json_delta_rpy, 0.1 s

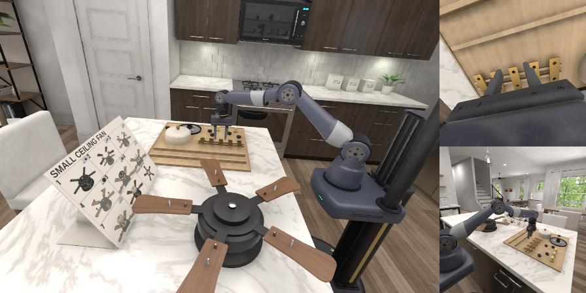R 641 -258 81, -2 6 -100, 100 5 -2, 46. Base. Camera 639 844 614, 0 -88 -47, -100 -4 7

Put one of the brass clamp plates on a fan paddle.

{"arm": {"position": {"x": -0.7, "y": -12.5, "z": -7.8}, "rotation": {"roll": -0.9, "pitch": -0.3, "yaw": -0.4}}}
